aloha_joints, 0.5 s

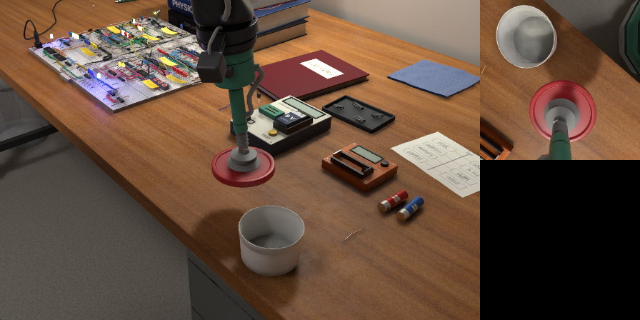R joints 86 75 11 56 -2 32 -84, 97 -565 60, -1 -11 -99, 2 99 -11, 0. Torso joints 846. Camera -490 -608 470, 83 7 -56, 9 -100 0
[1.498, 1.305, 0.191, 0.975, -0.027, 0.558, -1.458, 0.00, 0.846]

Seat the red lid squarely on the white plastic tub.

[1.562, 1.336, 0.156, 0.918, -0.025, 0.629, -1.505, 0.00, 0.846]
